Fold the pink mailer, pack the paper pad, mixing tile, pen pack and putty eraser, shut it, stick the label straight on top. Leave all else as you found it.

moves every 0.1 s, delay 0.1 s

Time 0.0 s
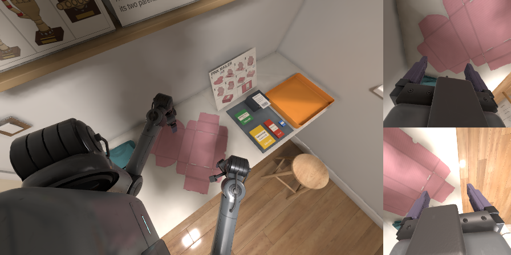C565 R541692277500600500556500417094e517649191 L469691346500600500556500417094e439652262 E556565

hold
R500503500 L500503500
R500510500e500509500 L500510500e500509500
R500517500e500518500 L500517500e500518500
R500518499e500521500 L500518499e500522500
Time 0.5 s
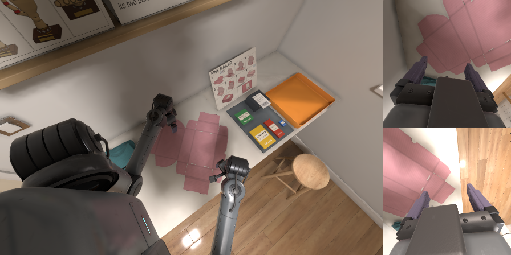C565 R541693277500600500556500417094e517649191 L469692346500600500556500417094e439652262 E556565

R500514500e500517500 L500514500e500517500
R500508500e500509500 L500508500e500509500
hold
hold
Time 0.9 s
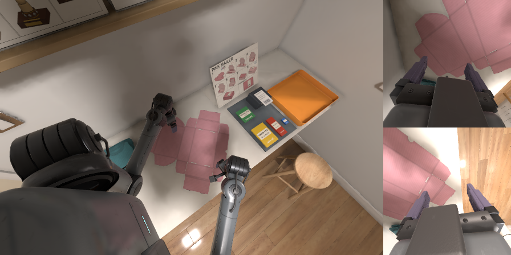C565 R541692277500600500556500417094e517649191 L469691346500600500556500417094e439652262 E556565

hold
hold
R503502493500503500460 L511501491500503499460
R506503484500506500460 L523503480500507497460
R509505474499508500460 L533506469501510495460
